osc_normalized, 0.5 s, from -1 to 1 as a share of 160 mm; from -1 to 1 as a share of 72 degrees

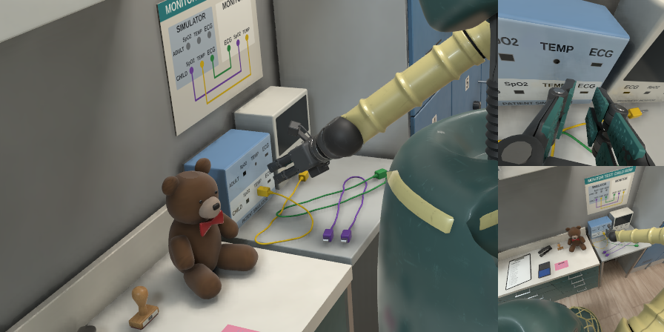R 906 -177 100, 81 21 -55, 24 -97 -1, 26. Base. Camera -629 703 905, 81 -42 -41, -50 -86 -10

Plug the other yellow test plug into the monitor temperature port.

[0.222, -0.318, -0.085, -0.003, 0.011, -0.423, 0.53, 0.000, 0.000, 0.000]
